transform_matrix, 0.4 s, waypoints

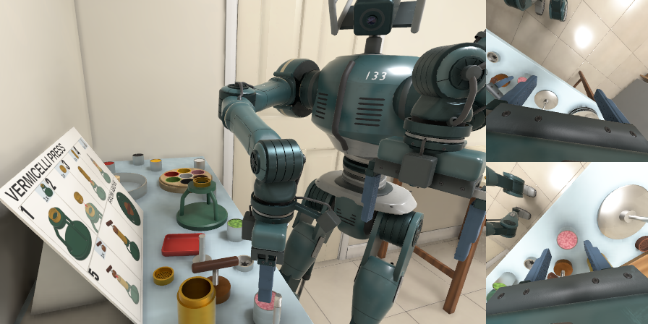R 494 103 87, -1 -1 -100, 80 60 -1, 64. L 386 262 215, 0 0 -100, 0 100 0, 110. Base. Camera 798 358 417, -65 -70 -31, -74 67 4
right matrix: -0.598 0.802 -0.011 0.494 0.802 0.598 -0.007 0.103 0.001 -0.013 -1.000 0.087; gripper: 0.064
left matrix: -1.000 -0.001 0.001 0.386 -0.001 1.000 0.001 0.262 -0.001 0.001 -1.000 0.215; gripper: 0.110
base: 0.000 0.000 0.000

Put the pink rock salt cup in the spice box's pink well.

right matrix: -0.592 0.806 -0.005 0.494 0.806 0.592 -0.005 0.104 -0.001 -0.008 -1.000 0.066
left matrix: -1.000 -0.001 0.000 0.386 -0.001 1.000 0.001 0.262 0.000 0.001 -1.000 0.216
